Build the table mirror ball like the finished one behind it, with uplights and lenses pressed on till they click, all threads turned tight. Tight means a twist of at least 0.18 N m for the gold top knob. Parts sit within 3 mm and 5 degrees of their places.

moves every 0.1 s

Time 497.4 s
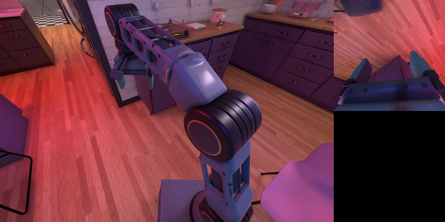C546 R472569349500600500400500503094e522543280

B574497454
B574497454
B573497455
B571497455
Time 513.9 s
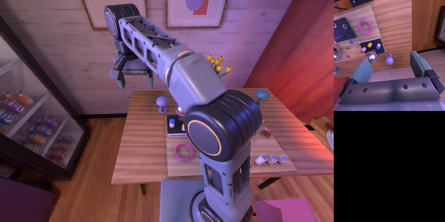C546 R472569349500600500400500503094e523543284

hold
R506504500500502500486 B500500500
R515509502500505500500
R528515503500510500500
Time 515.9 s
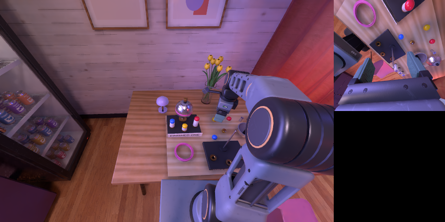C546 R570618355497600501550500587080e547539277

R555523506507538507500
R556522507510535508500
R557522508513532509500
R557522508515530508500
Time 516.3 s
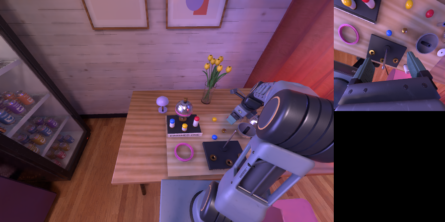C546 R595628357489598519588500548080e557542283

R558522508516528506500
R558522508517526504500
R559522509518523503500
R559523509518520501500
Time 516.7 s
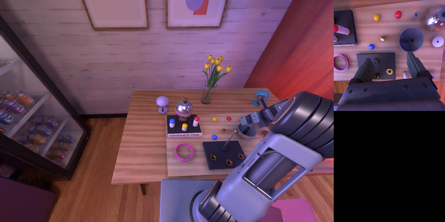C546 R620638359495589546599501510080e570547287

R559524509518518500500
R557525509518515499500
R557526510518511498500
R555529511518506497500
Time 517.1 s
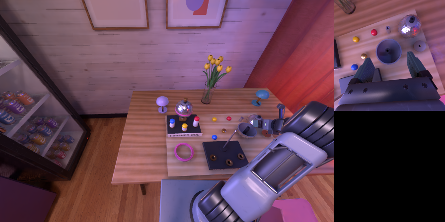C546 R646649362508573567599501487080e586559291

R552532512518502497500
R549536513517500497500
R545539513515499497500
R538540514510500497500
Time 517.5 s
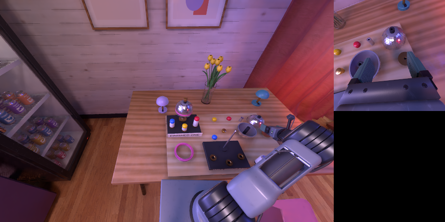C546 R667665366512555583599501485080e604582294

R531538513506500498500
R521528510
R512518507502500499500
R505508505
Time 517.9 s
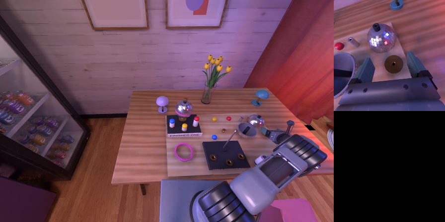C546 R677678370513550585599501485080e610601296

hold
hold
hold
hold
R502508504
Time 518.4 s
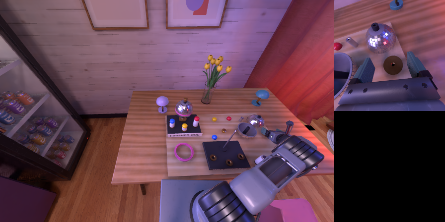C546 R677679370513550586599500485080e610603296

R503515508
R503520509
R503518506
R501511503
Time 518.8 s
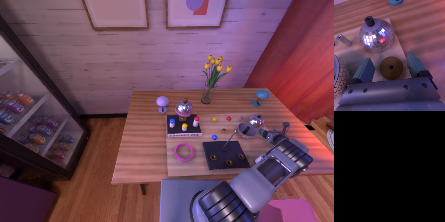C546 R679686373513550586599500485080e611613298

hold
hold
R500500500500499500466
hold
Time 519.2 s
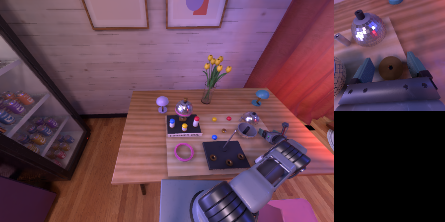C546 R679687374512550586599500486080e611614298

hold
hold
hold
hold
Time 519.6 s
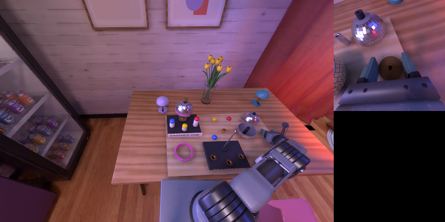C546 R679687374512550586599500486057e611614298

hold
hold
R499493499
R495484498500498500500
